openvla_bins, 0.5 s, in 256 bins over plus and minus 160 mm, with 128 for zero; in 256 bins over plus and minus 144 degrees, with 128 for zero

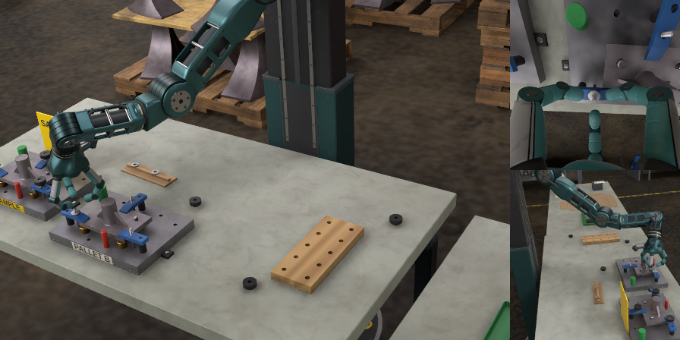R -432 78 1838, 8 85 52, 49 43 -76, 36, tips 0 -27 137, 23 13 136, -22 13 136. Base. Camera 1080, -8 -85 -52

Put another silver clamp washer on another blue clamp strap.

172 87 184 128 130 129 61 128 128 128 128 128 128 128 128 128 128 128 128
